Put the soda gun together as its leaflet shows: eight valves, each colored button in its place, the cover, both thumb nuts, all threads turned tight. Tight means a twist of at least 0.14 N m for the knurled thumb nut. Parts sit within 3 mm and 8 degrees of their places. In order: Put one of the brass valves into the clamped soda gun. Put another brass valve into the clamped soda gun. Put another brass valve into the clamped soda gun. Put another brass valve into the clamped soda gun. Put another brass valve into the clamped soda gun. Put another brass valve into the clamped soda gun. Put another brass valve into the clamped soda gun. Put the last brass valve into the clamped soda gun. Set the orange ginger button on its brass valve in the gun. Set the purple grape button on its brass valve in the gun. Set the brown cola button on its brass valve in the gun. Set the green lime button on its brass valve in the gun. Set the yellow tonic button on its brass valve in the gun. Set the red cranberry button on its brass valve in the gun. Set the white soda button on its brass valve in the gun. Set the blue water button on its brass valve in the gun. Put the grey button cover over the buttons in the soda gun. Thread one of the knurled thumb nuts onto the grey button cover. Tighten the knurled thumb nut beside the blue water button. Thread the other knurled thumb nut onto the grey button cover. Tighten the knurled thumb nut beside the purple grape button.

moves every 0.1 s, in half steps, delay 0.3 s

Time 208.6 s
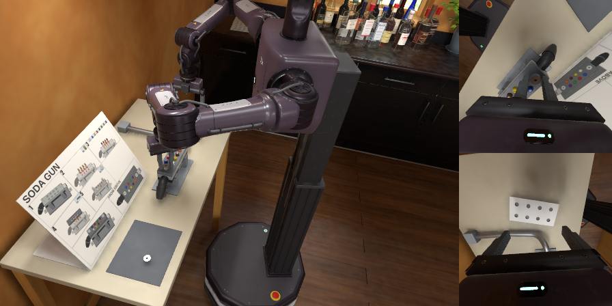C541 R474698555500600500597500477110e514604611 L462707470500600500419500441026e483611405

L504498500500438500500
hold
L502500498
hold
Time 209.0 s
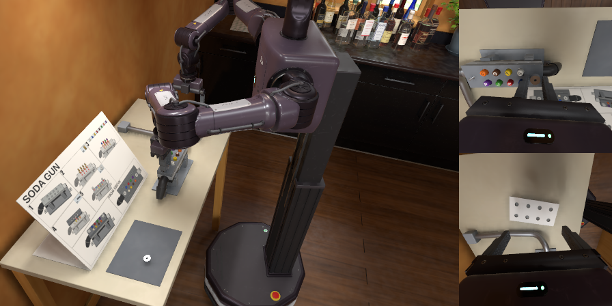C541 R473698555500600500597500477110e514604611 L462707470500600500473500404026e483611405

L502498498500500502500
hold
hold
L502498498500546500500
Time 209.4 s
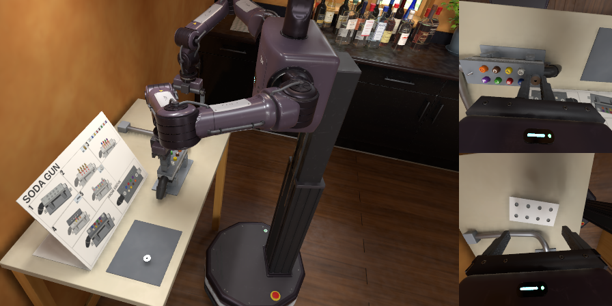C541 R474698555500600500597500477110e514603611 L462707470501600500476500403020e483612405

L502498498500592500500e495476507
L502498498500608500500
L502498498500608500500
L502498498500608500500e497470512
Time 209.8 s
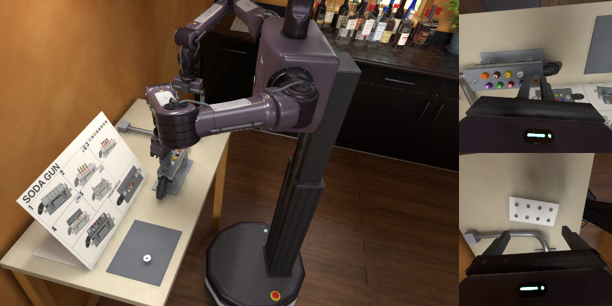C541 R474698555500600500597500477110e514604611 L462707470500600500444500417019e483609406

L502498498500610500500
L502498498500608500500
L502498498500608500500e497470516
L502496498500608500500
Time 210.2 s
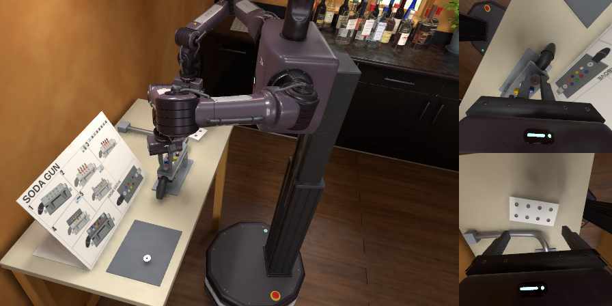C541 R474698555500600500597500477110e514604611 L462707470500600500401500486019e482603408

L502496498500608500500
L502496498500608500500e500470522
L502496498500608500500
L502496498500610500500
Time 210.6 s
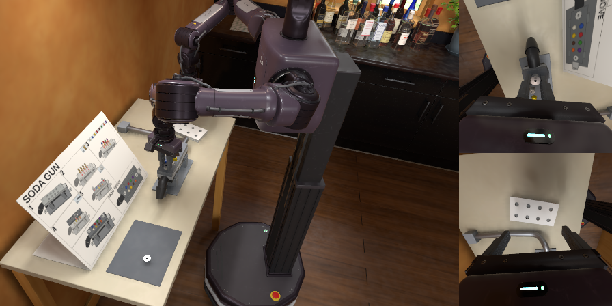C541 R474698555500600500597500477110e514604611 L462707470500600500423500564019e482597411

L502496498500610500500
L502496498500608500500e501484512
L502496498500608500500e500496502
L502496498500608500500e500496502
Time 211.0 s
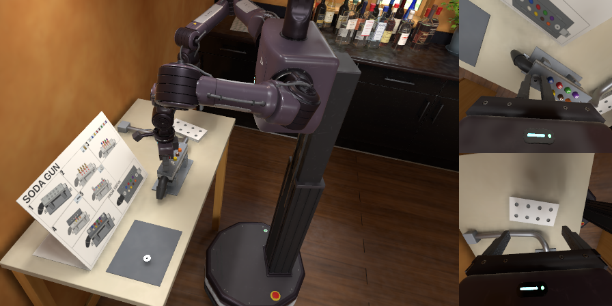C541 R474698555500600500597500477110e514604611 L462707470500600500486500599019e482592414

L502496498500608500500e498502504
L502496498500608500500e500498500
L502496498500608500500e500498500
L502496498500610500500e500500498
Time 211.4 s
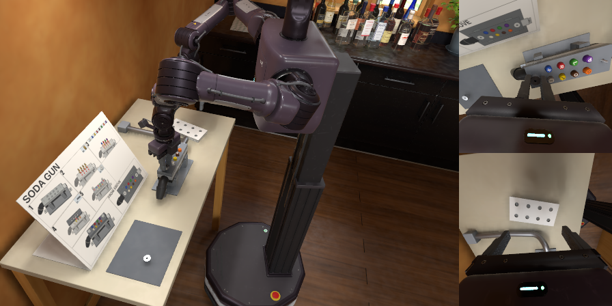C541 R474698555500600500597500477110e514604611 L462707470500600500572500570019e482590416

L502496498500610500500e500498502
L502496498500608500500e500500500
L502496498500608500500e500498502
L502496498500610500500e500496500
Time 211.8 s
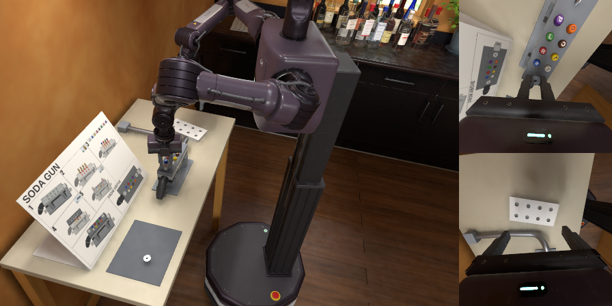C541 R474698555500600500597500477110e514604611 L462707470500600500600500493019e482590416

L502496498500600500510
L502496498500562500507
hold
hold
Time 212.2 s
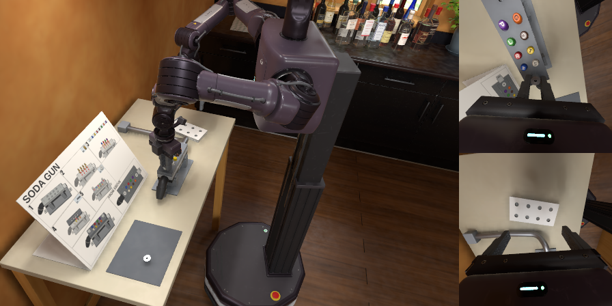C541 R474698555500600500597500477110e514604611 L462708470500600500564500423019e482589417

L502496498500500500500
hold
L502500498500492500500
L502500498500454500500
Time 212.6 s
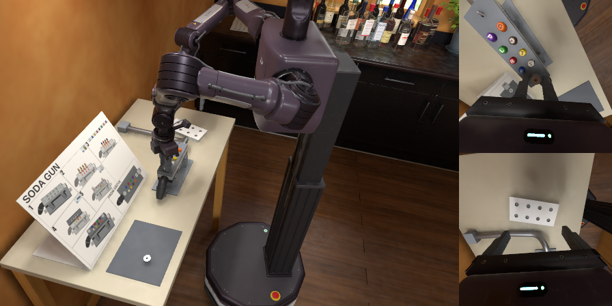C541 R474698555500600500597500477110e514604611 L462707470500600500556500417026e483588417

L504498498500412500500
L504500498500394500500
L502500498500392500500
L502500498500392500500
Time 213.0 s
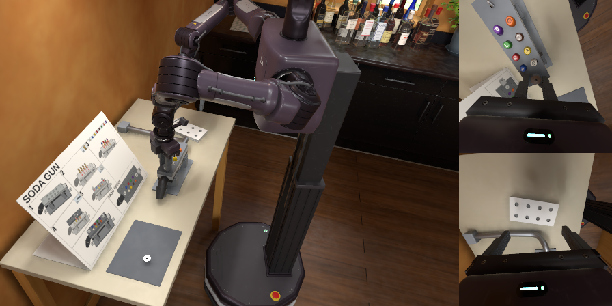C541 R474698555500600500597500477110e514604611 L462707470500600500581500442026e482591415

L504498498500392500500
L504498498500392502500
L502500498500392502500
L502500498500392500500e499526494
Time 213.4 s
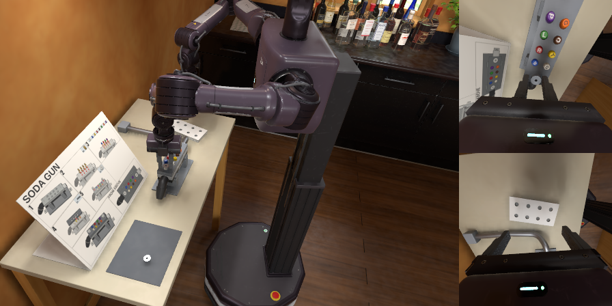C541 R474698555500600500597500477110e514604611 L462707470501600500598499521026e482598410

L502498498500390500500
L504498500500392500500
L504500498500392500500
L502500498500392500500
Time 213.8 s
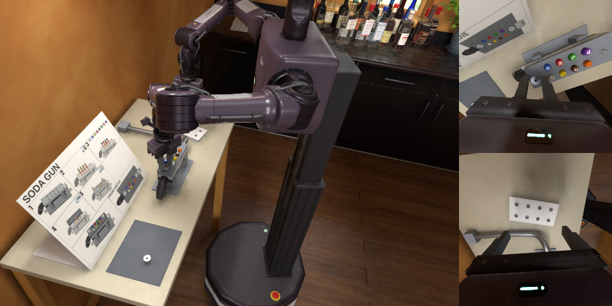C541 R474698555500600500597500477110e514604611 L462707470500600500558500581026e482603408

L502500498500392500500e500524498
L504498498500392500500e498514502
Re496500498 L502498500500392502500e498500504
L502500498500392500500
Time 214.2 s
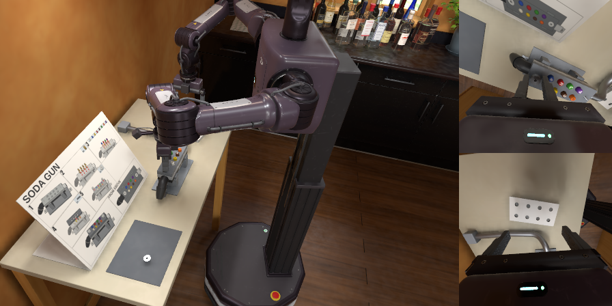C541 R474698555500600500597500477110e514604611 L462707470500600500479500598026e483610405

Re496498498 L502498498500390500500e498498504
L504500498500390500500
L502498500500392500500e498498504
L504500498500392500500e497496506
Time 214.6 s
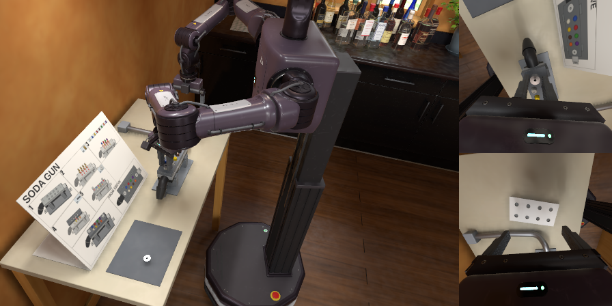C541 R474698555500600500597500477110e514604611 L462707470500600500408500540026e483611405

L502498498500392500500e500502500
L504498498500392500500e500502500
L502498498500390500500e498502504
L502500498500392500500e498500504
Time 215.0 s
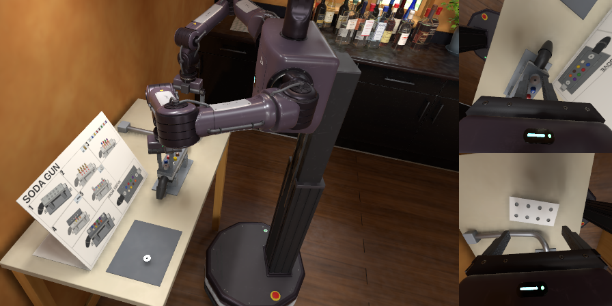C541 R474699555500600500597500477110e514604611 L462707470500600500405500469026e483611405

L502500498500400500473e498502504
L502498498500438500500
L504498498500478500500
hold
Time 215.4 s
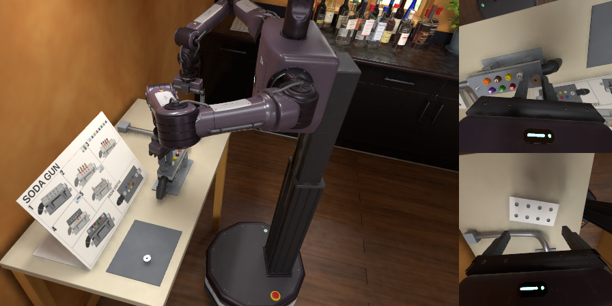C541 R474698555500600500597500477110e514604611 L462707470500600500459500409026e483611405

hold
hold
hold
hold
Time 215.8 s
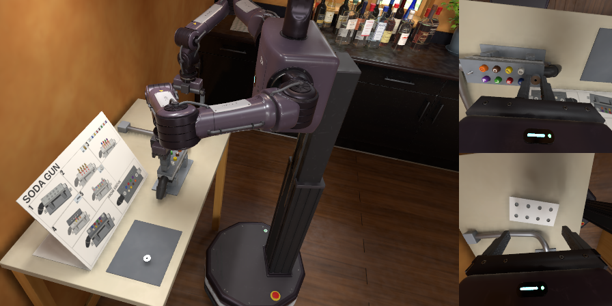C541 R474698555500600500597500477110e514604611 L462707470500600500477500403020e483612405

L502498498500548500500
L502498498500594500500e495476508
L502498498500606500500
L502498498500608500500
L502498498500610500500e497472510
L502498498500608500500
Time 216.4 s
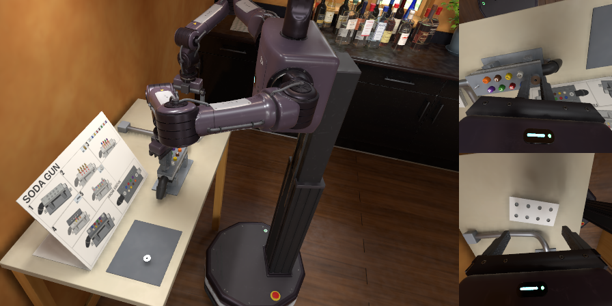C541 R474698555500600500597500477110e514604611 L462707470500600500444500417019e483609406

L502498498500608500500e497468516
L502498498500608500500
L502498498500608500500
L502498498500608500500e499470516
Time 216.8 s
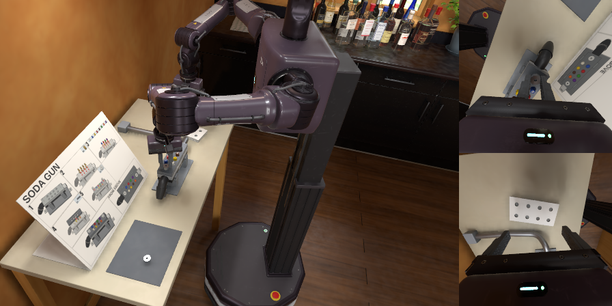C541 R474698555500600500597500477110e514604611 L462707470500600500400500496019e482602409

L502498498500608500500
L502498498500610500500
L502498498500610500500e502466522
L502498498500608500500
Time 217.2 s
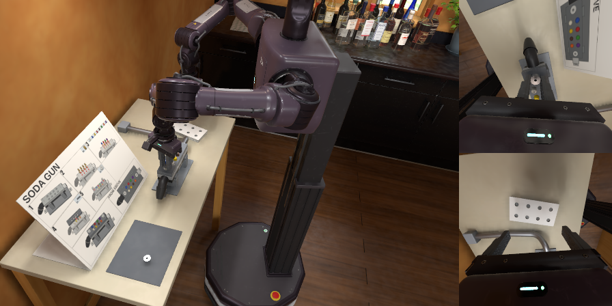C541 R474698555500600500597500477110e514604611 L462707470500600500423500564019e482597411

L502498498500608500500e501488508
L502498498500608500500e498504500
L502498498500608500500e498502504
L502498498500610500500e500500500
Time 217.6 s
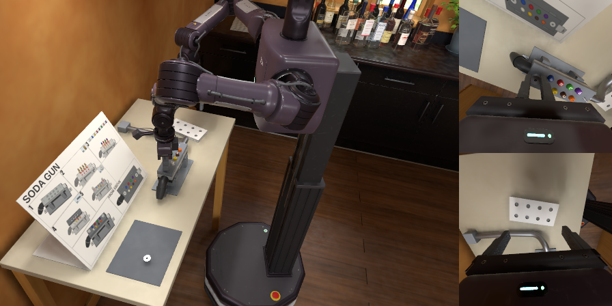C541 R474698555500600500597500477110e514604611 L462707470500600500507500600019e482590416

L502498498502610500500e500500502
L502498498502608500500e500500500
L502498498500608500500e498504502
L502498498500608500500e498500504
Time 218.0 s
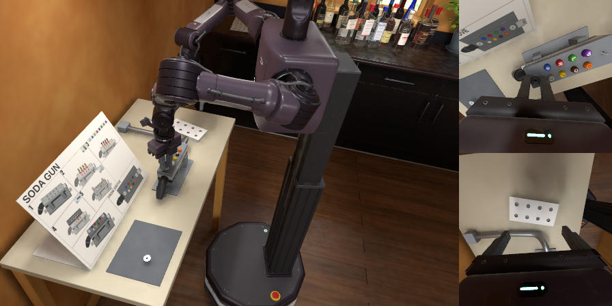C541 R474698555500600500597500477110e514604611 L462707470500600499572500569019e482590416

L502498498500610500500e498502504
L502498498500610500500e500500502
L502498498500608500500e500500502
L502498498500600500510
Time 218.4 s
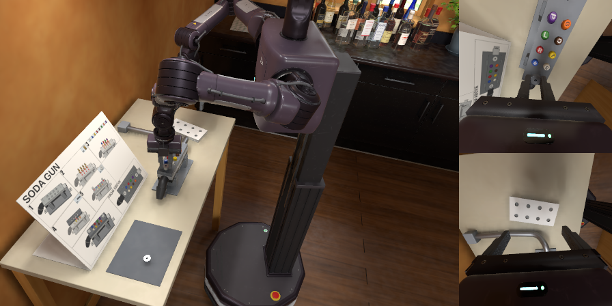C541 R474698555500600500597500477110e514604611 L462707470500600500599500483019e482590416

L502498498500562500507
L502498498500522500500
hold
hold
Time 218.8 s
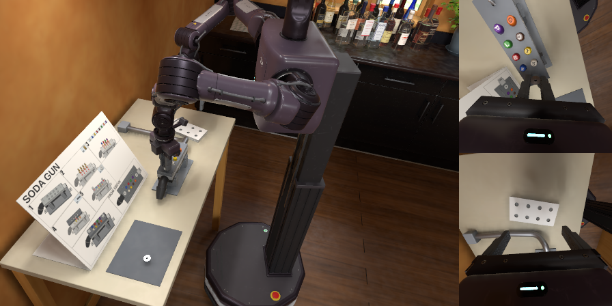C541 R474698555500600500597500477110e514604611 L462707470500600500559500420019e483588417

hold
L502498500500492500500
L502498500500452500500
L502498498500412500500
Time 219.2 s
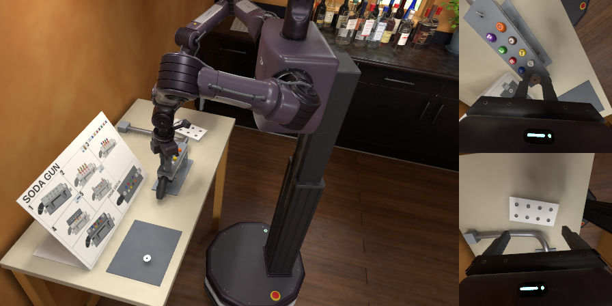C541 R474698555500600500597500477110e514604611 L462707470500600500556500417026e483588417

L504500496500394500500
L504500498500392500500
L502500498500392502500
L502500498500392502500
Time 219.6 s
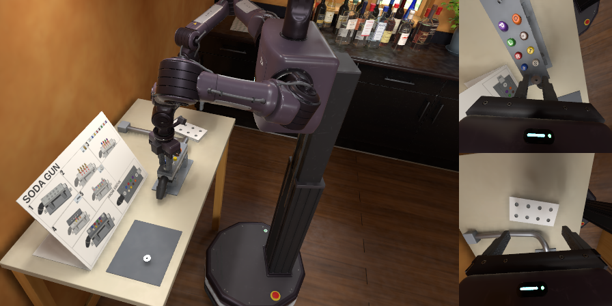C541 R474698555500600500597500477110e514604611 L462707470500600500581500442026e482591415

L504500498500392500500
L504500498500392500500
L502500498500392500500e499526494
L502498498500390500500
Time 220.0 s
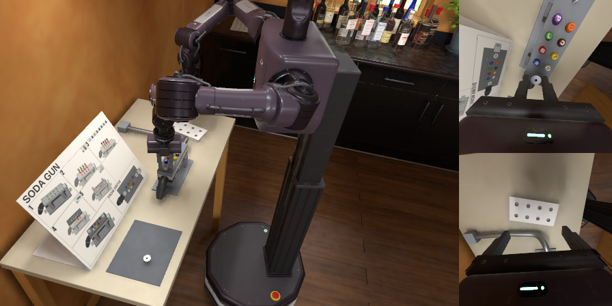C541 R474698555500600500597500477110e514604611 L462707470500600500595500531026e482600409

L504498500500390500500
L504500498500392502500
L502500498500392502500
L502500498500392500500e502520496
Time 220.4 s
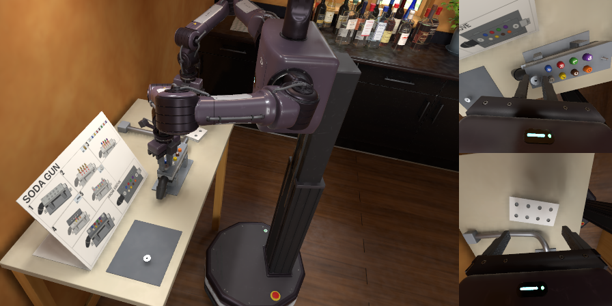C541 R474698555500600500597500477110e514604611 L462707470500600500540500592026e482606407

L502500498500392500500
L502498500500392500500e498504504
L504498498500392500500
L502498498500392500500e497498506
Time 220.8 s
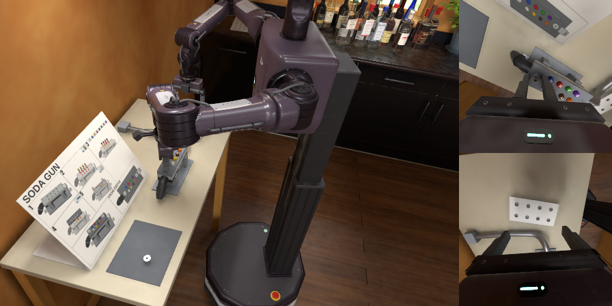C541 R474698555500600500597500477110e514604611 L462707470500600500469500595026e483611405

L502500498500390500500e498498504
L502498498500392500500e497496506
L504500498500392500500e497498506
L504500500500392500500e498506504
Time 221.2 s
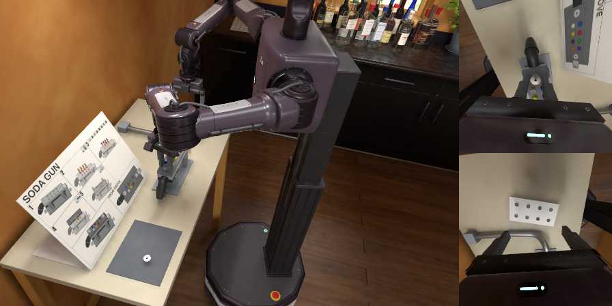C541 R474698555500600500597500477110e514604611 L462707470500600500405500531026e483611405

L502498500500392500500e498500504
L502498496500390500500
L502498498500390500500e500500500
L504500498500398500473e498498504
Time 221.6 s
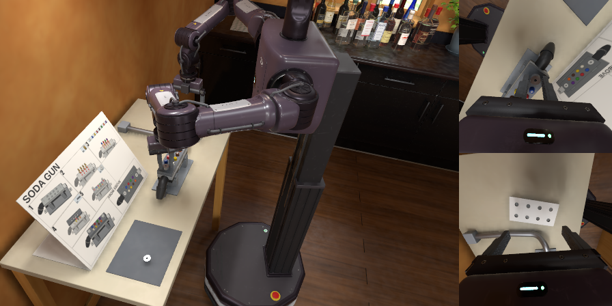C541 R474698555500600500597500477110e514604611 L462707470500600500413500450026e483611405

L502498498500438502500
L502500498
L504500498500498500500
hold
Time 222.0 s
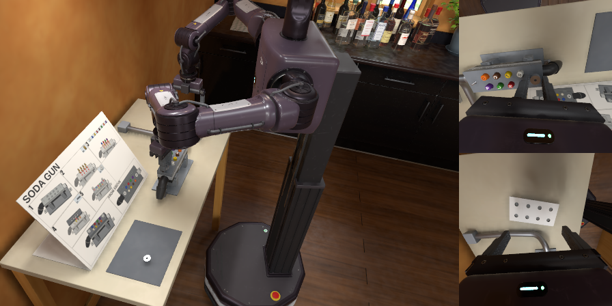C541 R474698555500600500597500477110e514604611 L462707470500600500473500404026e483612405

hold
hold
hold
L502498498500544500500
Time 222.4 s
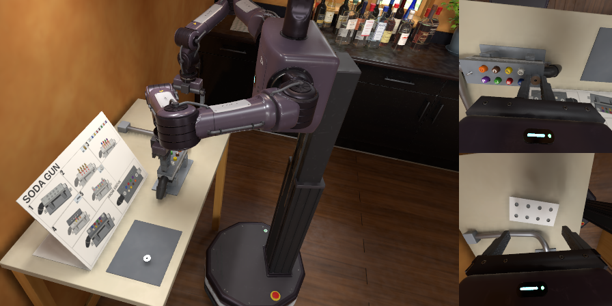C541 R474698555500600500597500477110e514604611 L462708470500600500476500403020e483612405

L502498498500588500500e495478508
L502498498500602500500
L502498498500604500500
L502498498500604500500e497472510
L502498498500604500500
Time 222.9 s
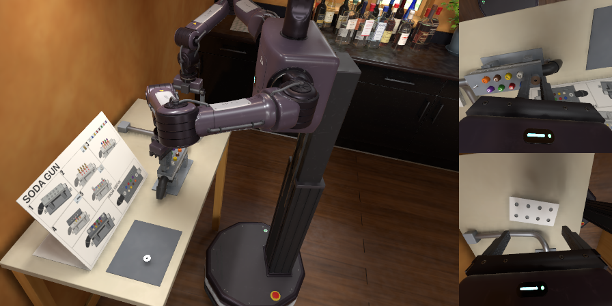C541 R474698555500600500597500477110e514604611 L462708470500600500438500422019e483609406

L502498498500604500500
L502498498500602500500e497472516
L502498498500602500500
L502498498500604500500
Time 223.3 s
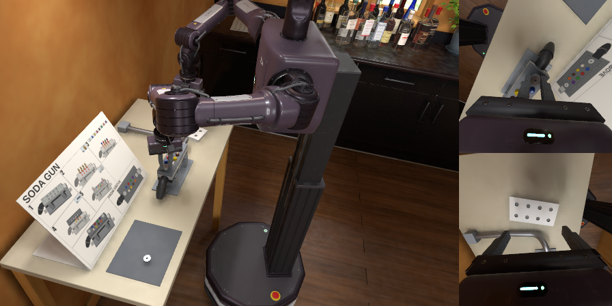C541 R474698555500600500597500477110e514604611 L462708470500600500402500481019e482604407

L502498498500604500500e500470518
L502498498500602500500
L502498498500604500500
L502498498500604500500e500472526
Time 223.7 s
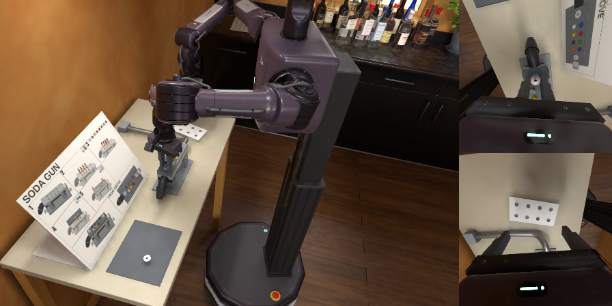C541 R474698555500600500597500477110e514604611 L462708470500600500417500556019e482598410

L502498498500604502500e500482520
L502498498500604502500e501490508
L502498498500602500500e500500500
L502498498500602500500
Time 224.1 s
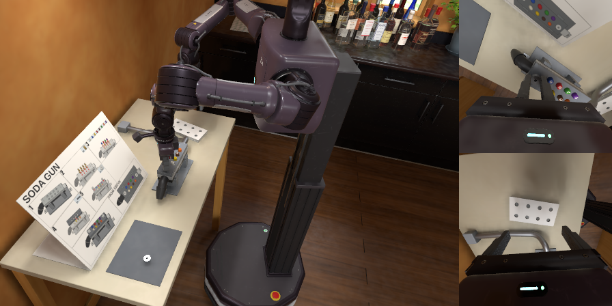C541 R474698555500600500597500477110e514604611 L462708470501600500483500598019e482592415

L502498498500604500500e498500504
L502498498500606500500e498506502
L502498498500604500500e500502498
L502498498500604500500e500500498
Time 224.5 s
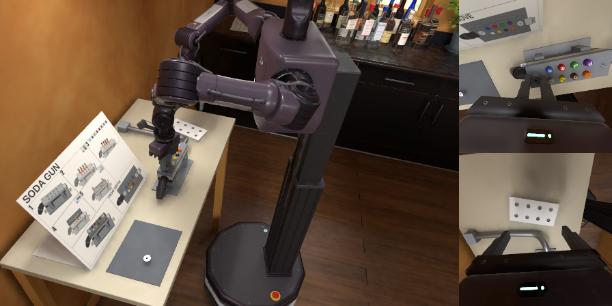C541 R474698555500600500597500477110e514604611 L462708470500600500566500575020e482590416

L502498498500606500500e499500506
L502498498500606500500e498506502
L502498498500604500500e500500498
L502498498500596500500e500500498
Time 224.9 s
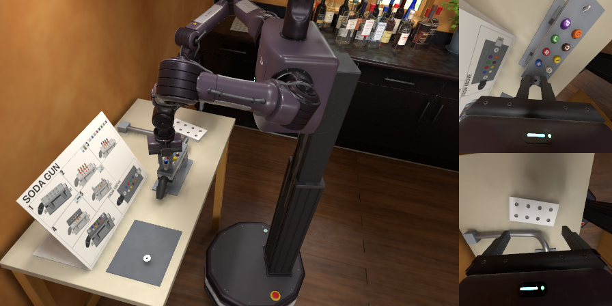C541 R474698555500600500597500477110e514604611 L462708470500600500599500516021e482590416

L502498498500560500500
L502498500500522500500
hold
hold
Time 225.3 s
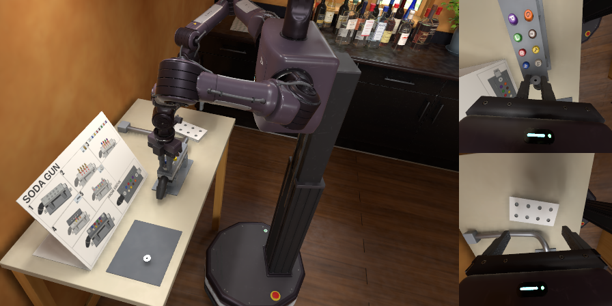C541 R474698555500600500597500477110e514604611 L462707470500600500582500442021e482590416

L502498500502528500500
L502498500502552500500
L502498498500538500500
hold
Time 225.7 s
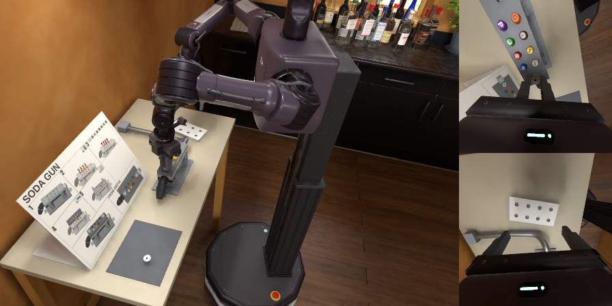C541 R474698555500600500597500477110e514604611 L462707470500600500573500432020e482589416

hold
hold
L502500498500502500510
L502500498500502500508
